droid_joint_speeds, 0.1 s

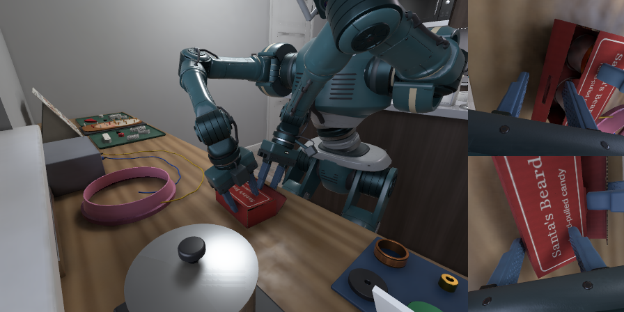R joints 96 12 -115 82 -59 74 -22, 407 -14 833, -35 5 -93, -93 13 36, 58. L joints 110 -7 -124 125 -118 65 43, 304 -31 823, 42 -6 -90, 89 -13 43, 45. Torso joints 339. Base. Camera 744 344 1147, -60 -70 -38, -75 66 -3

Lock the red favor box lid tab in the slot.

[0.00, 0.00, 0.00, 0.00, 0.00, 0.00, 0.00, 0.47, -0.02, 0.02, -0.03, -0.08, -0.01, -0.04, -0.08, 0.59, 0.000, 0.000, 0.000, 0.00]
